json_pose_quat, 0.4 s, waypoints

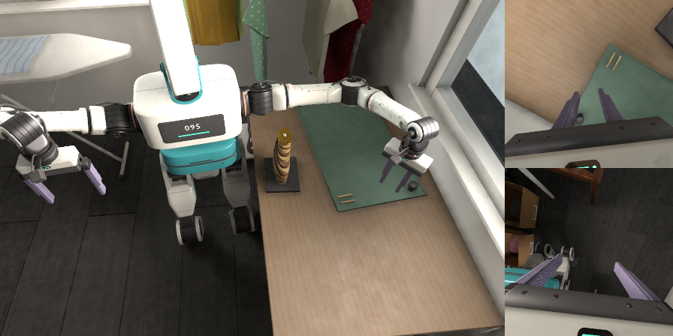R 320 -339 1092, 0 0 -100, 0 -100 0, 128. L 380 612 938, 0 -2 -100, -81 -59 1, 46. Base. Camera 898 59 1866, -59 10 -80, 19 98 -2
{"right": {"position": [0.320, -0.339, 1.092], "rotation": [0.001, -1.000, 0.000, -0.001], "gripper": 0.128}, "left": {"position": [0.380, 0.612, 0.938], "rotation": [0.008, 0.892, -0.452, 0.005], "gripper": 0.046}, "base": [0.000, 0.000, 0.000]}

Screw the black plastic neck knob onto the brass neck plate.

{"right": {"rotation": [0.001, -1.000, 0.000, 0.000]}, "left": {"position": [0.349, 0.738, 0.884], "rotation": [-0.003, 0.876, -0.483, 0.000]}}
